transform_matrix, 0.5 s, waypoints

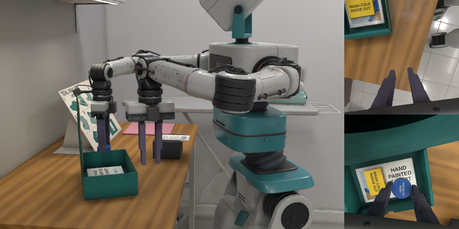R 521 -108 113, 0 0 -100, -32 -95 0, 45. L 413 179 153, 1 -1 -100, -100 -2 -1, 30. Base. Camera 611 1243 519, -23 -95 -21, -97 24 0
right matrix: 0.946 -0.324 -0.004 0.521 -0.324 -0.946 -0.001 -0.108 -0.003 0.002 -1.000 0.113; gripper: 0.045
left matrix: 0.024 -1.000 0.007 0.413 -1.000 -0.024 -0.005 0.179 0.005 -0.006 -1.000 0.153; gripper: 0.030
base: 0.000 0.000 0.000

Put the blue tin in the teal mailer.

right matrix: 0.946 -0.326 -0.002 0.523 -0.326 -0.946 0.001 -0.106 -0.002 0.000 -1.000 0.074; gripper: 0.043
left matrix: 0.024 -1.000 0.006 0.413 -1.000 -0.024 -0.006 0.179 0.006 -0.006 -1.000 0.153
